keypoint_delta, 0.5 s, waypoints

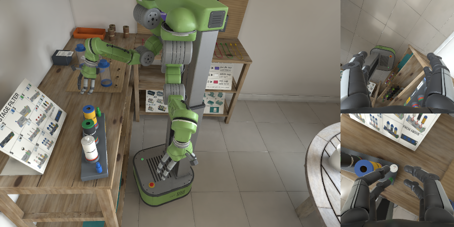R -414 747 953, -31 93 -21, -55 1 84, 29, tips 18 -23 147, 18 23 147, -18 23 147, -18 -23 147. L 84 742 490, 0 100 0, -84 0 -55, 126, tips 18 74 147, 18 -74 147, -18 -74 147, -18 74 147. Base. Camera 965, 5 68 73, 100 -8 0

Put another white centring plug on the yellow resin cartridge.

R501500499502500496497500503t500500500i500500500m500500500r500500500 L501501499 B509458524
